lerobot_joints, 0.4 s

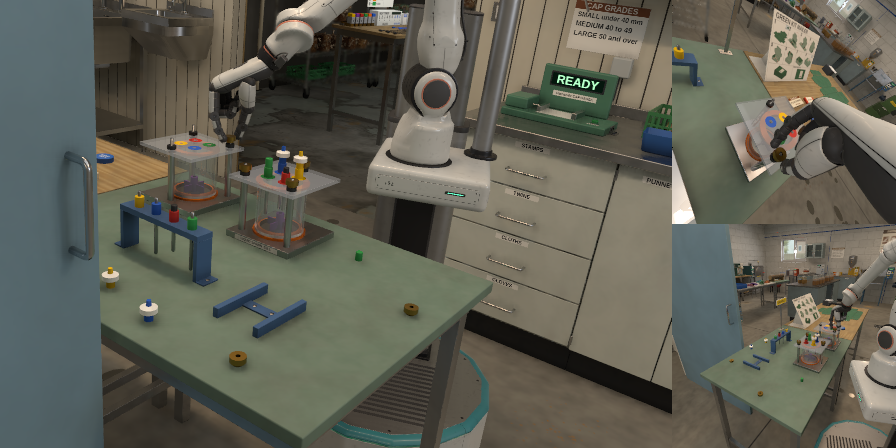R joints 69 -4 136 -36 15 36, 225 -452 178, -1 -1 -100, 18 -98 0, 0, tips 3 50 176, 40 80 178, 10 63 99, -14 58 88, -31 58 79. Torso joints 540. Base. Camera 1745 91 611, -92 -16 -37, -21 97 11
{"j1.pos": 69.3, "j2.pos": -3.9, "j3.pos": 136.2, "j4.pos": -35.6, "j5.pos": 14.8, "j6.pos": 35.7, "grip.pos": 0, "thumb_x.pos": 2.5, "thumb_y.pos": 50.3, "thumb_z.pos": 176.3, "index_x.pos": 40.4, "index_y.pos": 79.8, "index_z.pos": 177.6, "middle_x.pos": 9.7, "middle_y.pos": 63.1, "middle_z.pos": 99.1, "ring_x.pos": -14.2, "ring_y.pos": 58.4, "ring_z.pos": 88.3, "little_x.pos": -30.8, "little_y.pos": 58.2, "little_z.pos": 79.4, "t1.pos": 539.6, "forward.pos": 0.0, "left.pos": 0.0, "turn_left.pos": 0.0}

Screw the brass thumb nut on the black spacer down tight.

{"j1.pos": 69.3, "j2.pos": -3.9, "j3.pos": 136.2, "j4.pos": -35.6, "j5.pos": 14.8, "j6.pos": 35.7, "grip.pos": 0, "thumb_x.pos": 13.1, "thumb_y.pos": 54.1, "thumb_z.pos": 175.4, "index_x.pos": 34.0, "index_y.pos": 75.1, "index_z.pos": 176.0, "middle_x.pos": 9.7, "middle_y.pos": 63.0, "middle_z.pos": 99.2, "ring_x.pos": -14.3, "ring_y.pos": 58.3, "ring_z.pos": 87.5, "little_x.pos": -30.3, "little_y.pos": 58.2, "little_z.pos": 79.5, "t1.pos": 539.6, "forward.pos": -0.2, "left.pos": -0.1, "turn_left.pos": 0.0}
